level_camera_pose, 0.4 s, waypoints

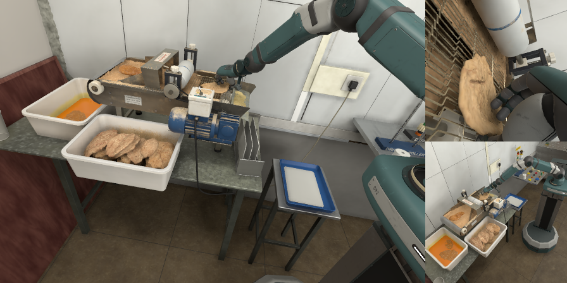R 106 413 957, 14 87 47, -81 -18 56, 34, tips 15 26 123, 20 80 125, 4 71 124. Base. Camera 1465, 7 60 79, 99 -12 0
R526603489514587547419482556034t500500500i500500500m500500500 B500500500

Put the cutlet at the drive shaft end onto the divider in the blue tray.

R526604490515588546419485556032t500498502i501496500m500497500
